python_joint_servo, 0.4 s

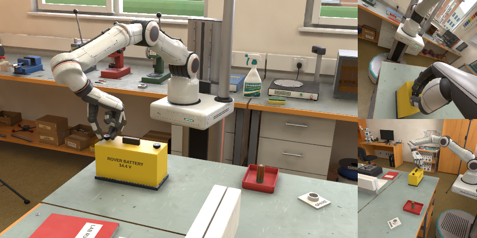R joints 0 55 51 -40 140 151, 645 30 157, -1 -2 -100, -91 42 1, 15, tips 22 48 176, 33 85 177, 9 85 177, -14 61 79, -31 59 72. Torso joints 525. Base. Camera 1651 927 686, -81 -48 -33, -52 85 2
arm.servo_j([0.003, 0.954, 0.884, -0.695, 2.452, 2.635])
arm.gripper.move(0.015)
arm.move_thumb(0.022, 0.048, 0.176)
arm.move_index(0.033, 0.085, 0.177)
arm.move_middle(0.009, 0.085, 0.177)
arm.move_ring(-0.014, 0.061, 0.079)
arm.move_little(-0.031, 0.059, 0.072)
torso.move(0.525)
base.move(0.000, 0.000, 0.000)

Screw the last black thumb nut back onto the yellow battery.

arm.servo_j([-0.050, 0.972, 0.849, -0.928, 2.570, 2.282])
arm.gripper.move(0.018)
arm.move_thumb(0.022, 0.047, 0.176)
arm.move_index(0.033, 0.087, 0.177)
arm.move_middle(0.009, 0.088, 0.178)
arm.move_ring(-0.014, 0.062, 0.079)
arm.move_little(-0.030, 0.059, 0.072)
